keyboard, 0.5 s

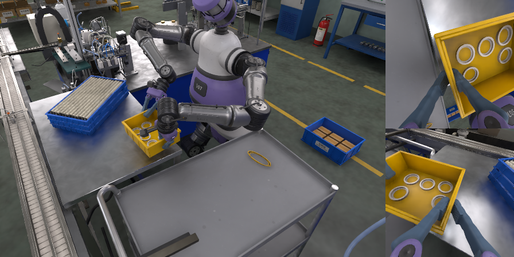R -212 690 924, -46 57 -67, -76 14 64, 3. L -113 706 748, -14 96 26, -61 -29 74, 3. Camera 1699, 0 64 77, 100 0 0

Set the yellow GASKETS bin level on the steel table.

R> a21 f25 w4 e4 x3 L> a32 f25 s2 e4 x3
